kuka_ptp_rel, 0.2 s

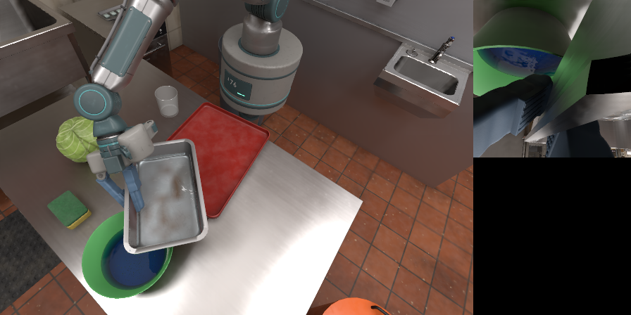R joints -2 57 70 58 44 -86, 798 176 131, 32 60 -73, -76 62 18, 2. Torso joints 304. Camera 863 469 693, -49 -29 -82, -62 78 10

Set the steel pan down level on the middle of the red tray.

PTP_REL {A1 -0.08, A2 -0.30, A3 0.90, A4 1.26, A5 -1.27, A6 -2.05}
GRIP(0.0)
